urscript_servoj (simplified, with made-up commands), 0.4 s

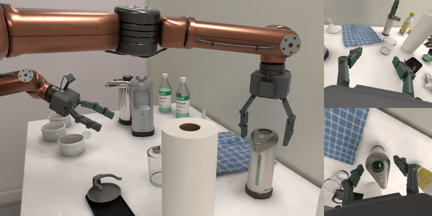R joints 77 52 120 42 85 84 -61, 492 -812 185, 0 0 -100, -31 -95 0, 102. L joints 55 10 -54 80 85 -40 142, 565 -294 166, 0 -91 -41, -100 0 0, 103. Torso joints 528. Camera -337 -697 531, 93 20 -32, 21 -98 -1
right: servoj([1.3438, 0.9044, 2.0899, 0.7340, 1.4843, 1.4620, -1.0599])
right: rq_move(66)
left: servoj([0.9592, 0.1818, -0.9491, 1.3943, 1.4860, -0.7062, 2.4766])
left: rq_move(64)
set_torso([0.528])

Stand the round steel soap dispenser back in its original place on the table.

right: servoj([1.4328, 0.9236, 2.0257, 0.7511, 1.4454, 1.5246, -1.0663])
